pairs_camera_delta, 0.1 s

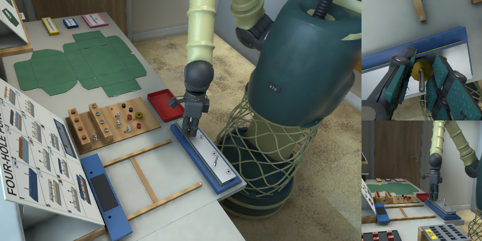R 31 26 957, -10 70 71, 7 -71 70, 25. Base. Camera 756, 11 -70 -70

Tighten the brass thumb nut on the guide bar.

position x=+0 y=+0 z=+0 rotation rx=-2.2 ry=+18.5 rz=+19.8 grip=-9 | base forward=+0 left=+0 turn_left=+0.0
